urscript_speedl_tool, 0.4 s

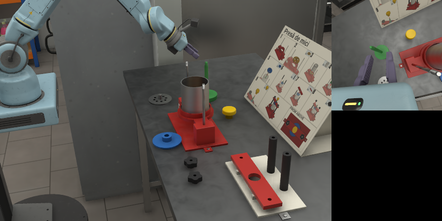R 75 543 1415, 73 69 3, 3 1 -100, 32. Base. Camera 736, -3 47 88, 100 5 0

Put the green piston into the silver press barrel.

speedl(in_tool([-0.050, -0.093, 0.073, 0.06, -0.01, -0.06]), a=5)
rq_move(143)
set_base([0.000, 0.000, 0.000])
